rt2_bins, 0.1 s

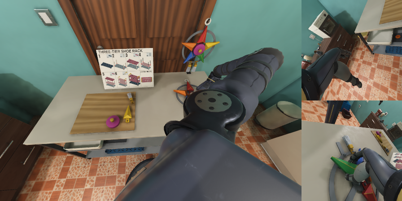R 124 -657 34, -1 1 -100, 20 98 1, 39, tips 14 14 124, 24 66 125, 6 70 125, -10 43 56, -22 42 51. L 334 382 189, 0 0 -100, -100 0 0, 96, tips 15 12 123, 21 -106 124, 4 -106 125, -13 -107 122, -28 -104 102. Base. Head -49 52. Camera 99 -57 624, 40 -46 -79, -76 -65 0

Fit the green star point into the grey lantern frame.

0 128 128 126 128 128 128 191 128 128 128 128 128 128 128 128 128 128 128 128 128 128 128 128 128 128 128 128 128 0 128 128 128 128 128 128 128 128 128 128 128 128 128 128 128 128 128 128 128 128
